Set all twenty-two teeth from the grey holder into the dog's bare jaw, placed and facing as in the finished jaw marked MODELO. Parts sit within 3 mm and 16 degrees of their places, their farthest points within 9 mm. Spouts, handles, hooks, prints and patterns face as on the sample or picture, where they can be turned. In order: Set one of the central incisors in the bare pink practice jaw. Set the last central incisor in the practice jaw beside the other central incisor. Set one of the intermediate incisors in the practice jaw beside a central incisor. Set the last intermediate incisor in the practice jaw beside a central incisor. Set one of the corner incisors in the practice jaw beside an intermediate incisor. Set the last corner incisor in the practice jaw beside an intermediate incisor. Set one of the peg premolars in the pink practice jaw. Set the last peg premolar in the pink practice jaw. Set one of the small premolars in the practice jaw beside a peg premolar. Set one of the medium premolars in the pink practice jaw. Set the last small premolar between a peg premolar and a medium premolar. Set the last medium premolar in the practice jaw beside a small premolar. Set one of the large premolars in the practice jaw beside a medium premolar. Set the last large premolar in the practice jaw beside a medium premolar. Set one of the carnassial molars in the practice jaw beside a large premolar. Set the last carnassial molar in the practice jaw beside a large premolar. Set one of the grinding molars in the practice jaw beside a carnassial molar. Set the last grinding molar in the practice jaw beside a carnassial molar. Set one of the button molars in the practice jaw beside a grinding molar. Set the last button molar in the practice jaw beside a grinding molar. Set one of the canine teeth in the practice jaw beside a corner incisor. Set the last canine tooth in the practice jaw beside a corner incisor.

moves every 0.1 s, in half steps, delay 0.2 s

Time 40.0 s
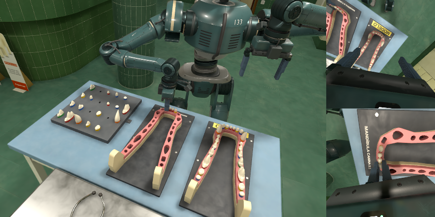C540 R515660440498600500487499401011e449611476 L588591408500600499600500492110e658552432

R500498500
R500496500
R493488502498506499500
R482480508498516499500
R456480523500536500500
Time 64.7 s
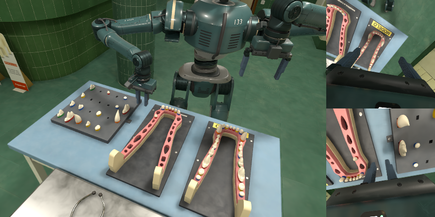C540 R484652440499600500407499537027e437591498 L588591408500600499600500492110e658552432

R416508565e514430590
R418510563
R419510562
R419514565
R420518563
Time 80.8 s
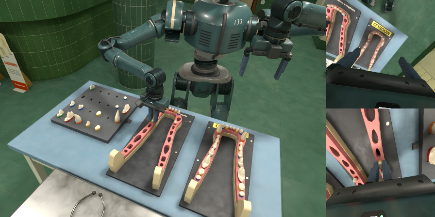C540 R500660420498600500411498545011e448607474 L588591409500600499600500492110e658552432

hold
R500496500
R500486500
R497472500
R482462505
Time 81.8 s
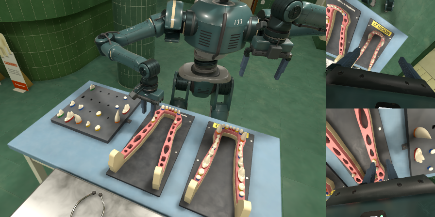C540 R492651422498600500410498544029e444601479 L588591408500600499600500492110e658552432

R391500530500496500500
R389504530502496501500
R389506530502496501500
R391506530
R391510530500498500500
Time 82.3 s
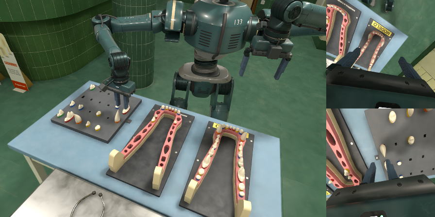C540 R460651431499600501409499541029e436587503 L588591408500600499600500492110e658552432

R391512530500496500500
R391516530
R396520528499496502500
R401526528
R412530524
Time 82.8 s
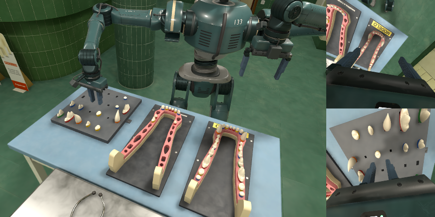C540 R431654439500600502408500539029e436580512 L588591408500600499600500492110e658552432

R440530517502498501500
R472524507
R493514502
hold
hold
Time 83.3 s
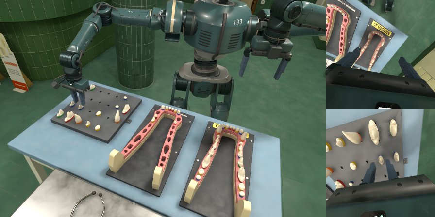C540 R415661444500600502407500537029e436581511 L588591408500600499600500492110e658552432

R500500500
R500504500
R500518500
R502532501
R500534500
R500526500498500499470
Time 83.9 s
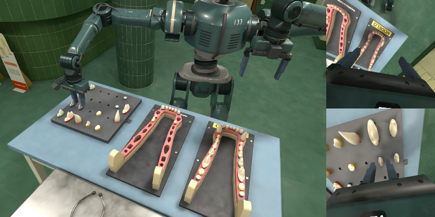C540 R415664444500600502407499537029e436582510 L588591408500600499600500492110e658552432

hold
R500504500
hold
R500498500
R500486500
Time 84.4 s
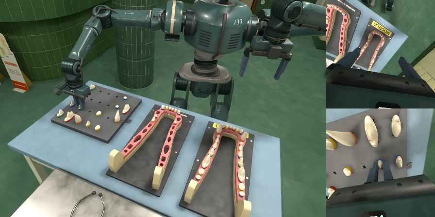C540 R415668444501600501407500537014e436583509 L588591408500600499600500492110e658552432

R501470498500498500500
R508452497500492500500
R521440492500482500500
R547442483500458500500
R572452473500436500500
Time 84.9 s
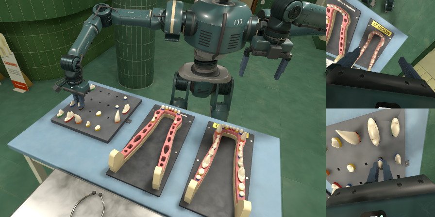C540 R416661443500600501406500533013e436580511 L588591408500600499600500492110e658552432

R586464469500424500500
R587474468500422500500
R589480466501422498500
R589484466501422498500
R589486466500422500500
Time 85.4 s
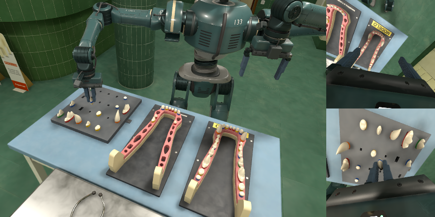C540 R436650436499600501404500472013e436582509 L588591408500600499600500492110e658552432

R589488466500422500500
R589490466501422498500e504528447
R587492468501422498500e507526447
R586494466498422499500
R586498469500422500500
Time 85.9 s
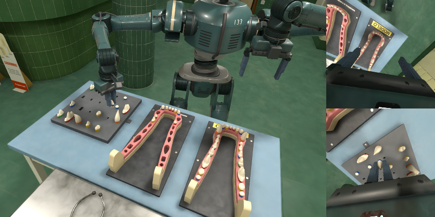C540 R457647428499600502441501419013e437589500 L588591408500600499600500492110e658552432

R587496468500422500500
R587498468500424500500
R589500466500422497500
R586502466501422498500
R587506468500422500500
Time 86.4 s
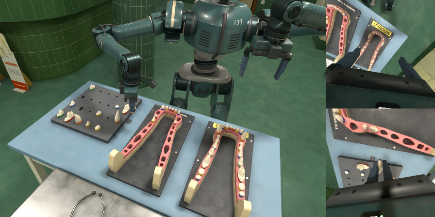C540 R483645418498600501517501402013e443598479 L588591408500600499600500492110e658552432

R587508468498422499500
R587512468498422499500
R584514468500424500500
R580524469500428500500
R572530473498436499500
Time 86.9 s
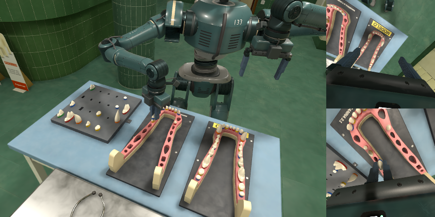C540 R504647410499600501574501433013e452603464 L588591408500600499600500492110e658552432

R546532481498458499500
R522528490500478500500
R507516498
hold
R500500500
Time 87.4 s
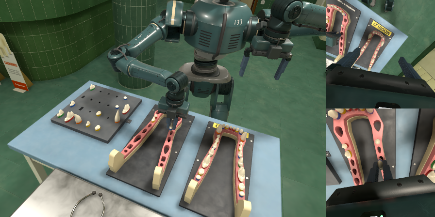C540 R519654404498600501597502475013e463607453 L588591408500600499600500492110e658552432

hold
R500502500
R500510500500502500500
R500518500500504500500
R500528500
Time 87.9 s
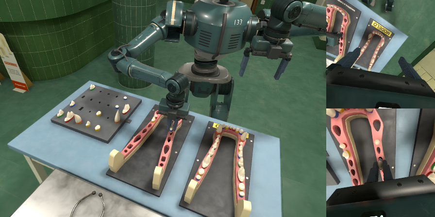C540 R519655404498600501597502475013e463607453 L588591408500600499600500492110e658552432

R500532500
R499522502
R499510502
hold
hold
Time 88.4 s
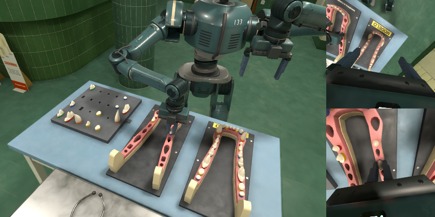C540 R519660404498600500596502473013e463609454 L588591409500600499600500492110e658552432

R499510502
hold
R499512502
hold
R499506502
R499502502500500500516
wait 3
R500496500
R500486500
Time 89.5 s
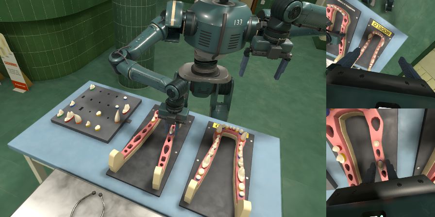C540 R519660404498600500596502473029e463610454 L588591408500600499600500492110e658552432

R497472500500502500500
R489458501500514500500
R473454503500528500500
R454462507500548500500
R438476510500564500500
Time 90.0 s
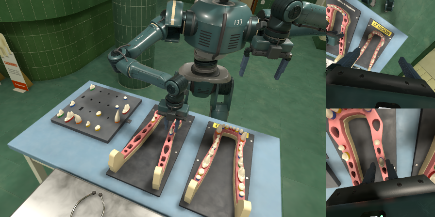C540 R518655404498600500595502469029e462607454 L588591408500600499600500492110e658552432

R428488509500574500500
R427494510500576500500
R427498510500576500500
R427500510500576500500
R427502510502576501500
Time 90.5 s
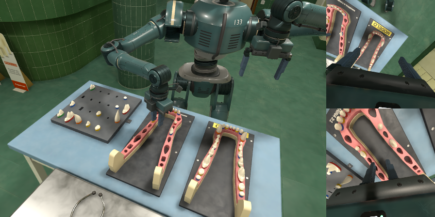C540 R502649406498600500562501422029e453604463 L588591408500600499600500492110e658552432

R427504510500576500500
R428506509500576500500
R428506509500576500500
R427508510500576500500
R427510510500576500500
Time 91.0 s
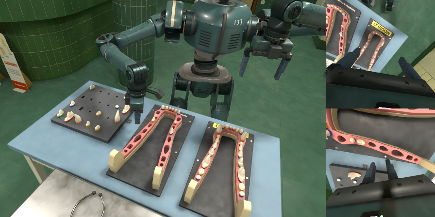C540 R481650409499600501490501401029e445601476 L588591408500600499600500492110e658552432

R427512510500576500500
R428510509500576500500
R427512510500576500500
R427514510500576500500
R427514510500576500500
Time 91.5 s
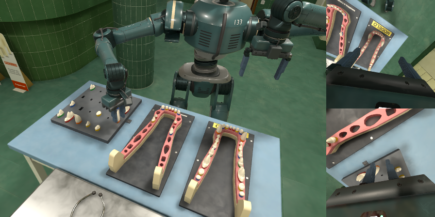C540 R463652412499600501432500426029e441599484 L588591408500600499600500492110e658552432

R425514509499578502500
R427516510502576501500
R428518509502576501500
R434522508500570500500
R440522508499562502500
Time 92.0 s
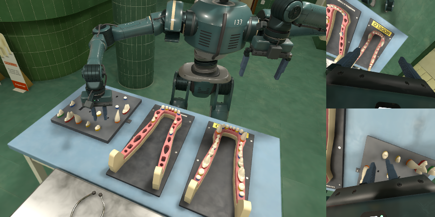C540 R442657415500600502400500496029e439597490 L588591408500600499600500492110e658552432

R458520506499542502500
R476518503499524502500
R492512501500510500500
R497504500
hold
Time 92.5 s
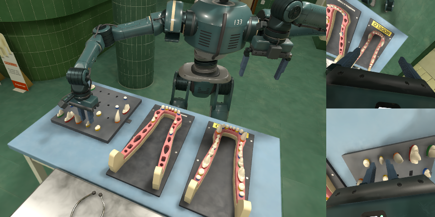C540 R431662416500600501407499536029e439598490 L588591408500600499600500492110e658552432

hold
R502514501
R502528501
R502530501
R500522500
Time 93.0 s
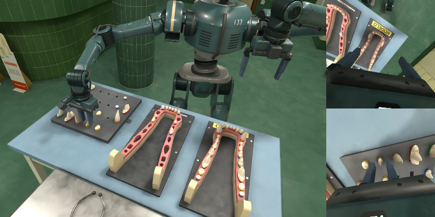C540 R430664417500600501407499537029e440598490 L588591408500600499600500492110e658552432

R501512498
hold
hold
R500500500500500500471
hold
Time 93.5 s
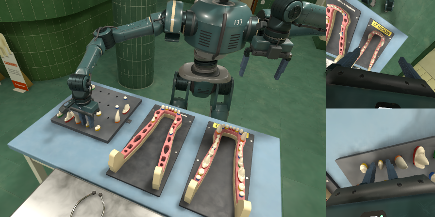C540 R431668416500600501407499537029e440600490 L588591408500600499600500492110e658552432

hold
hold
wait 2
R500496500
R500486500
R500472500
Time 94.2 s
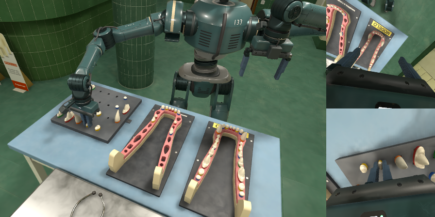C540 R431668416500600501407499537011e440600490 L588591408500600499600500492110e658552432

R506460500
R517452499
R547456498
R575464497500498500500
R595474495
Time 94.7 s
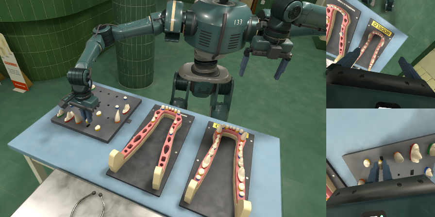C540 R432660416500600501407499537011e439598491 L588591408500600499600500492110e658552432

R603480495501498498500
R609486494501498498500e507506477
R609488494500498500500
R609492494500496500500
R609494494
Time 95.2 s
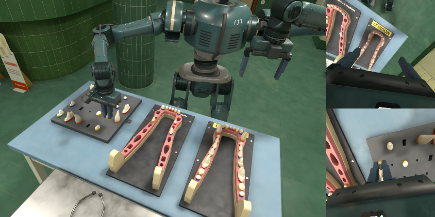C540 R459653415499600501406498535011e440598487 L588591408500600499600500492110e658552432

R606496495501498498500
R606496495501498498500
R609498494
R607500493500498500500
R610502496
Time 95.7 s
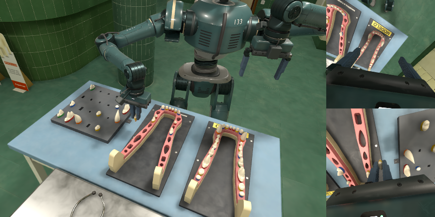C540 R488651413498600501405498533011e447605474 L588591408500600499600500492110e658552432

R607504493500496500500
R600508495
R588512494
R558514498
R531516498498498499500
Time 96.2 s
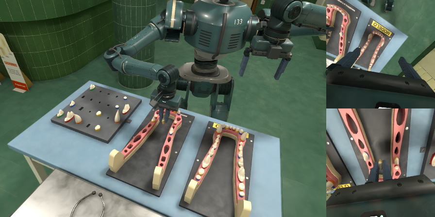C540 R513652412497600501405497530011e459612461 L588591408500600499600500492110e658552432

hold
R503504500
hold
hold
R500508500
R498518499
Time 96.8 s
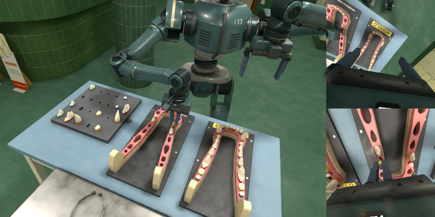C540 R522655412498600500405498530011e464614457 L588591408500600499600500492110e658552432

R498528499
R500532500
R499524502
hold
hold
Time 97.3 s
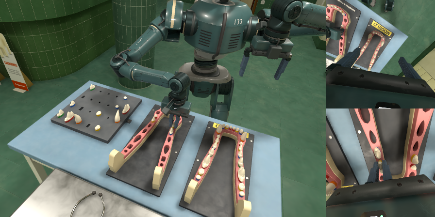C540 R521660411498600500405498530011e464616458 L588591408500600499600500492110e658552432

R502508501
R502510501
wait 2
R500506503
R500502503500500500518
R502500501
hold
R500498500
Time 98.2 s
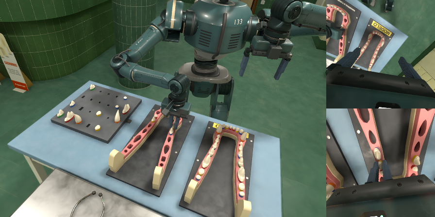C540 R521660411498600500405498530016e464616458 L588591408500600499600500492110e658552432

R500496500
R500486500
R497472500
R482462505
R463458512500502500500
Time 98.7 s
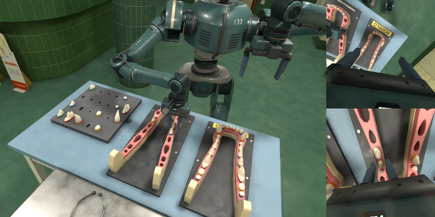C540 R522659412498600500405498530029e464616458 L588591408500600499600500492110e658552432

R433468521
R407476527503502500500
R394486532
R394490532500502500500
R394494532
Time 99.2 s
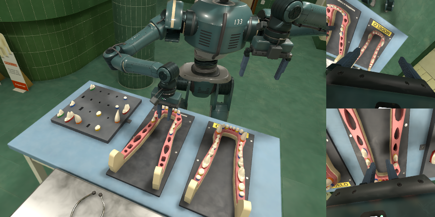C540 R508650416498600500405498531029e454610465 L588591408500600499600500492110e658552432

R393498534500502500500
R390500534
R389500533
R392502532502502501500
R393504534
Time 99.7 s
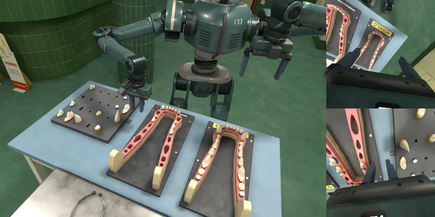C540 R476649426499600501405499532029e439596493 L588591408500600499600500492110e658552432

R393506534500502500500
R392506532
R392508532500502500500
R393510534
R393512534499502502500
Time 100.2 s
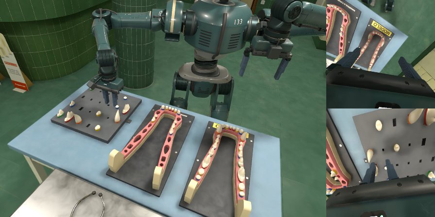C540 R448650435500600501406499534029e436582509 L588591408500600499600500492110e658552432

R392514532499502502500
R394516532502502501500
R397520532502502501500
R401524530
R415528527500502500500
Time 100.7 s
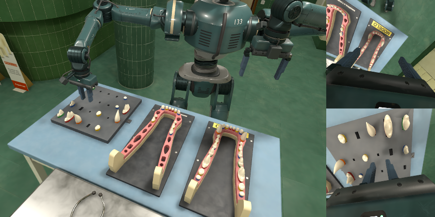C540 R422654443500600502407500536029e437577513 L588591408500600499600500492110e658552432

R444528518
R472524507
R490514502
R499506502
hold
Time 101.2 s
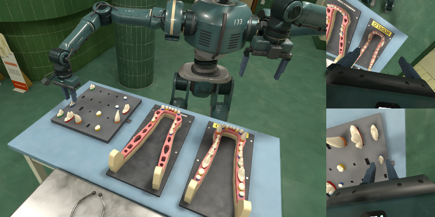C540 R404661448501600502407501537029e436581510 L588591408500600499600500492110e658552432

hold
R500518500
R500534500
R501536498
R500524500499500502500
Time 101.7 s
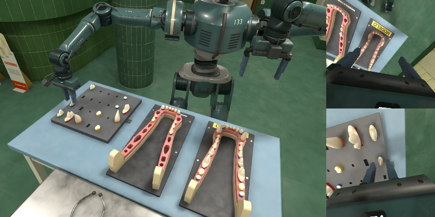C540 R404663449501600502407500537029e436581510 L588591408500600499600500492110e658552432

R500512500
hold
hold
R500500500500500500470
hold
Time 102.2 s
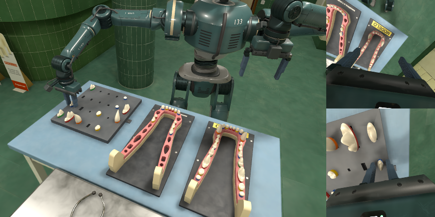C540 R404668449500600501407500537029e436583509 L588591408500600499600500492110e658552432

hold
hold
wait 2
R500498500
R500488500
R501474498
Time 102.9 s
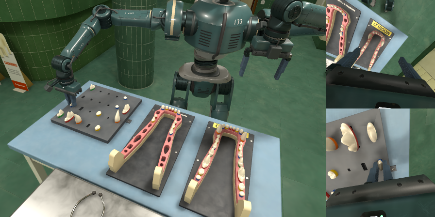C540 R404668449500600501407500537013e436583509 L588591408500600499600500492110e658552432

R507460498
R519454493
R544454483500502500500
R569460473501504498500
R587466467501504498500e499500507
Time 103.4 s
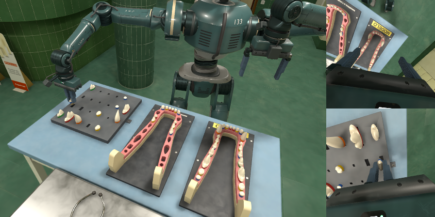C540 R406661448500600501407500537013e436579511 L588591408500600499600500492110e658552432

R595472464500504500500
R598474461
R600478462501504498500
R600480462
R601482461498504499500
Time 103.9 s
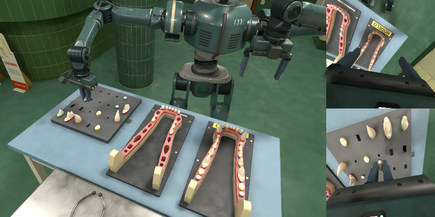C540 R428651439499600501408499540013e436579512 L588591408500600499600500492110e658552432

R600484462498504499500
R600486462500504500500
R600490462501504498500
R601492461501504498500
R601494461500504500500e518544428
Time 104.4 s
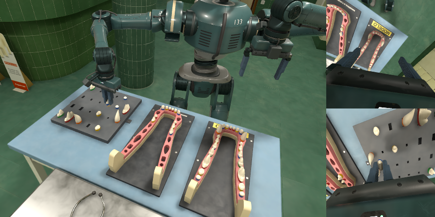C540 R457646428499600501410498543013e437591498 L588591408500600499600500492110e658552432

R602498462
R602506462500504500500
R598516464
R584528468498504499500
R569540473
